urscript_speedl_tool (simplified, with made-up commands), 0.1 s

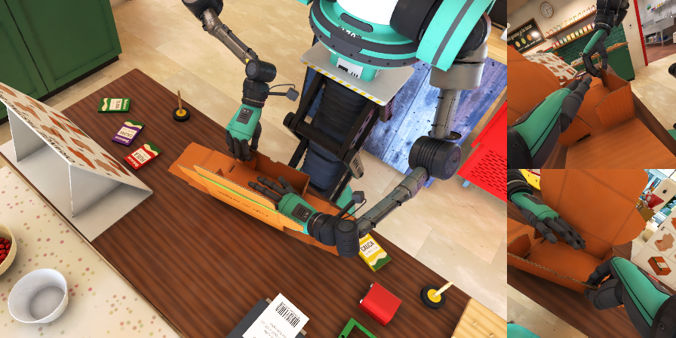R 45 809 656, 16 98 -11, -56 0 -83, 3, tips 16 40 123, 20 57 124, 6 57 123, -12 57 122, -28 57 109. L 132 851 519, -20 87 45, 80 42 -44, 29, tips 55 -104 75, 27 -144 96, 4 -153 102, -18 -145 97, -41 -122 87. Base. Camera 1750, 5 80 60, 100 -6 0

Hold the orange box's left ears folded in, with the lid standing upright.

right: speedl(in_tool([0.000, 0.000, 0.000, 0.00, 0.00, 0.00]), a=5)
right: rq_move(255)
right: set_thumb([0.000, 0.000, 0.000])
right: set_index([0.000, 0.000, 0.000])
right: set_middle([0.000, 0.000, 0.000])
right: set_ring([0.000, 0.000, 0.000])
right: set_little([0.000, 0.000, 0.000])
left: speedl(in_tool([-0.014, 0.008, 0.029, 0.01, -0.35, 0.19]), a=5)
left: rq_move(177)
left: set_thumb([0.000, 0.000, 0.000])
left: set_index([0.000, 0.000, 0.000])
left: set_middle([0.000, 0.000, 0.000])
left: set_ring([0.000, 0.000, 0.000])
left: set_little([0.000, 0.000, 0.000])
set_base([0.000, 0.000, 0.00])
